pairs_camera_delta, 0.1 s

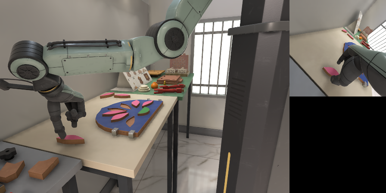R -254 104 562, 3 96 29, 12 -29 95, 31, tips 19 21 149, 20 91 150, 8 52 89, -13 48 79. Base. Camera 302, -4 -96 -28

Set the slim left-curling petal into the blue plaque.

position x=+0 y=+3 z=-1 rotation rx=-0.6 ry=+0.3 rz=+0.2 grip=+1 thumb thumb_x=+0 thumb_y=+0 thumb_z=+0 middle middle_x=+0 middle_y=+0 middle_z=+0 ring ring_x=+0 ring_y=+0 ring_z=+0 | base forward=+0 left=+0 turn_left=+0.0
